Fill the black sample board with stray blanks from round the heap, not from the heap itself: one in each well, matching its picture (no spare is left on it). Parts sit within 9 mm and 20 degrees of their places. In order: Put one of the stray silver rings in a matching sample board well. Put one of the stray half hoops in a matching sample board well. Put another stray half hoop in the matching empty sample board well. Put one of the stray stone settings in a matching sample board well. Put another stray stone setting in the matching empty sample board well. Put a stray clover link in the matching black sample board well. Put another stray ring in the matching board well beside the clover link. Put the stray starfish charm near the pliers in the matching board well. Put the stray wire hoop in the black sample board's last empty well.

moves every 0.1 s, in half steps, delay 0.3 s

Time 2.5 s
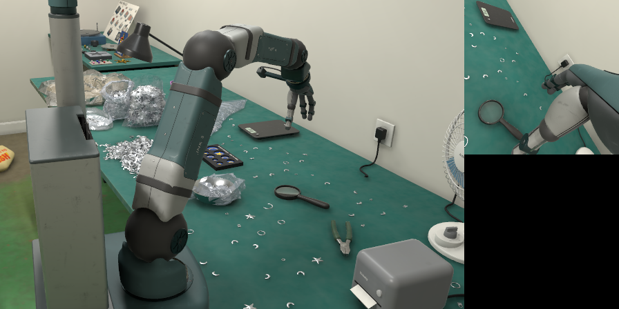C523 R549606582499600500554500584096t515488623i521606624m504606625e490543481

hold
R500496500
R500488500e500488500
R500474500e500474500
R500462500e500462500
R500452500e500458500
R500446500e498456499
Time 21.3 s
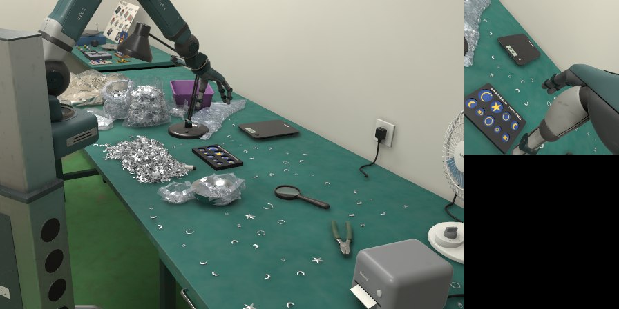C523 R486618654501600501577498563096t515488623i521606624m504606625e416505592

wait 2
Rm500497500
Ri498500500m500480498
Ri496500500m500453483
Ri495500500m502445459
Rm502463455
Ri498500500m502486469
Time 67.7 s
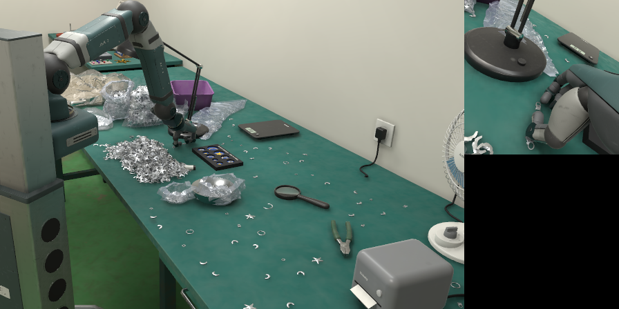C523 R458675696487595527579494561008t518530606i518564608m506543574e425547631

R501486498480466477500t500498500
R501486496478462477500
R504486495478462477500i500501500
R504488495478462477500
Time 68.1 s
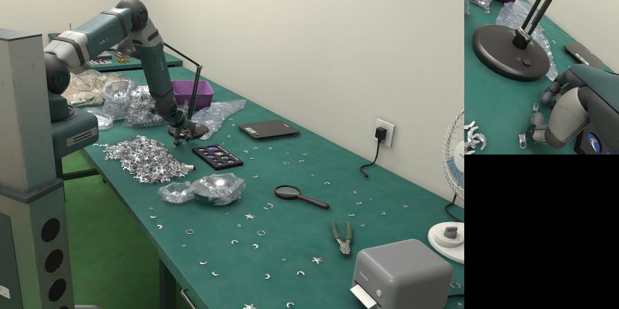C523 R458673695494598517568492572011t517528607i517565608m506543574e424545630

R502492494480464477500
R502494494483468480500
R501498496489482488500
R501498498497494497500
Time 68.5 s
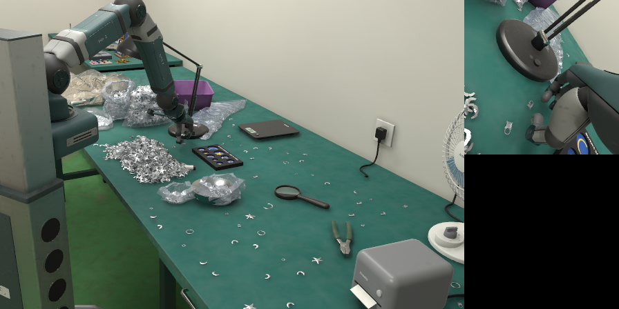C523 R460670694509600501545495589013t517527607i517567608m506543574e423542630

R500500500
hold
Rt500499500i500501500
R499502504505510506500
R497504510511520514500
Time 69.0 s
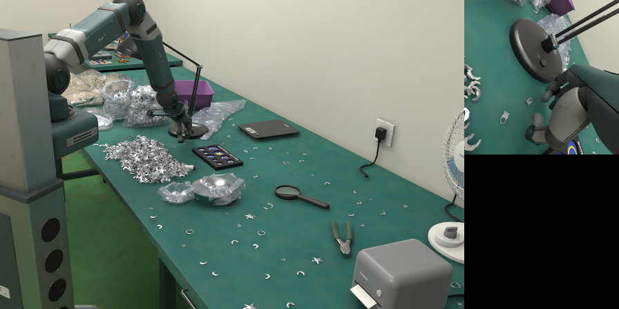C523 R460670693516599496534498594013t517527607i517567608m506543574e422541629

R496506513514524517500
R495508515514526517500
R496512513514526517500
R497516510514524517500
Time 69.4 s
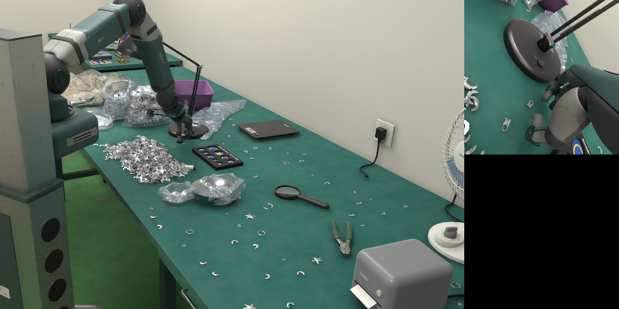C523 R459671694510600499543496590014t517527607i517568608m506543574e422542630

R499518504509518511500
R500516500505510506500
R501512498
R500508500
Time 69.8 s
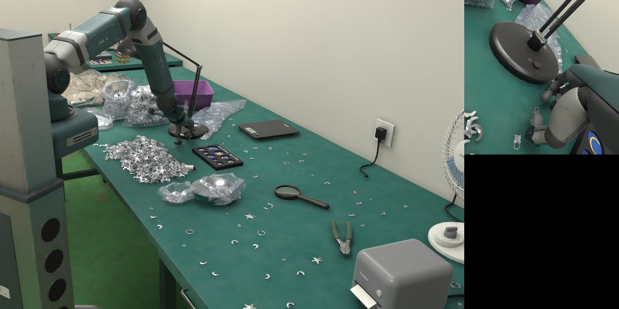C523 R458673697498600508559494581014t517527607i517568608m506543574e423545631

hold
Rt500499500
Rt500505501i500495500
Rt500505501
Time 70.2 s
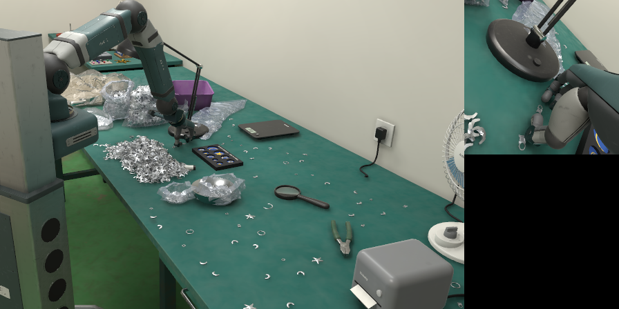C523 R458675697497599510561494579014t517527606i517568608m506543574e423547632

Ri501495500
Ri501494500
Ri501495500
Rt500502500i500495500
Rt500503500i500494500
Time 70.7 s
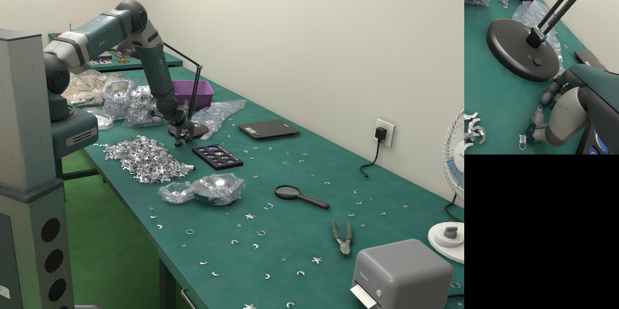C523 R458675697497599510561494579007t517531606i518562608m506543574e423547632

Ri500497499
Rt501501499m500500499
Rt501503498i501497497m500500497
Ri501496497
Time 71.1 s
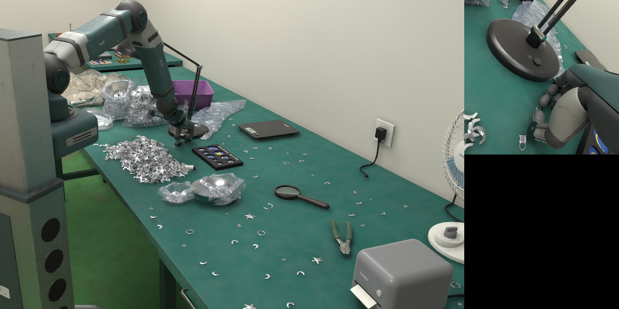C523 R458675697497599510561494579003t517532606i518557609m506543574e423547632

Rt500502499m500500497
Rm500500497
hold
Rm500500497
hold
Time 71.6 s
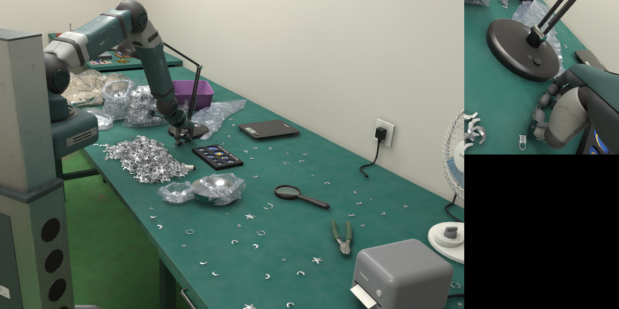C523 R458675697497599510561494579003t518533606i518558609m507544572e423547632

Rt500501499m500500497
R502502501
R502500501
Rm500501498
R500500500
R500498500
hold
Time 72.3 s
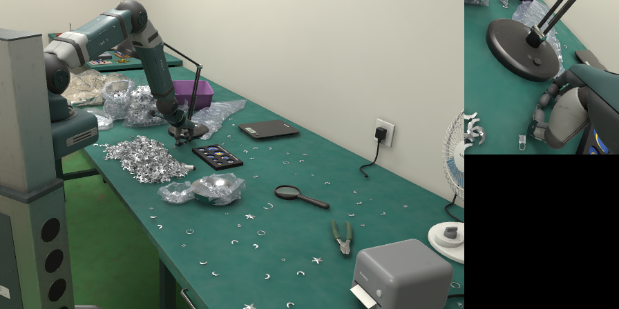C523 R458675697497599510561494579003t518533606i518558608m507544566e423547632

hold
R500498500t500501499
Rt500500499i501497498m500500501
R500496500m500499502
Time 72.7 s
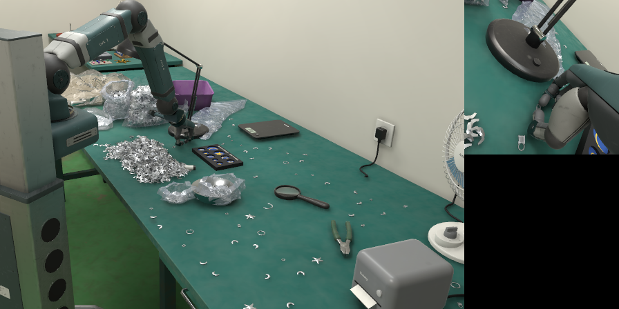C523 R458675697497599510561494579003t518533606i518558608m507545564e423547631

R500496500m500499503
R500496500502502501500
R501498498503506503500
R503498497508514507500
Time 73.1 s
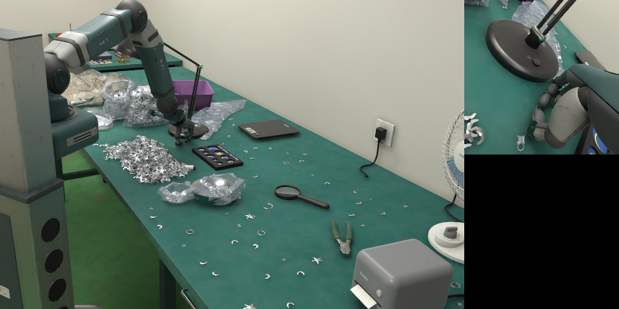C523 R458675697497599510561494579004t518532606i519558608m507544565e423547631

R504496495514520510500
R506496495517522511500
R507496496517524513500
R508498494519526514500
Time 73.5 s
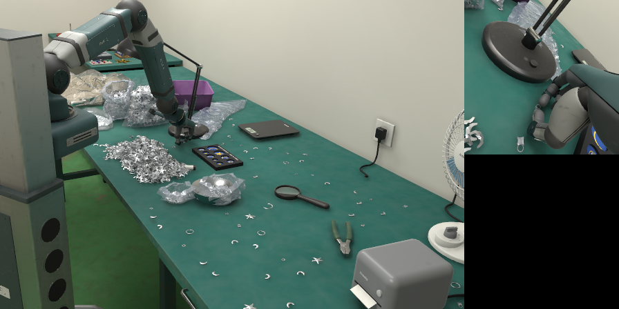C523 R459674697495599513565493576003t518532606i519557607m507544567e424546631

R509500492519526514500
R509502492519524514500
R506506493519524514500
R506506495519522514500
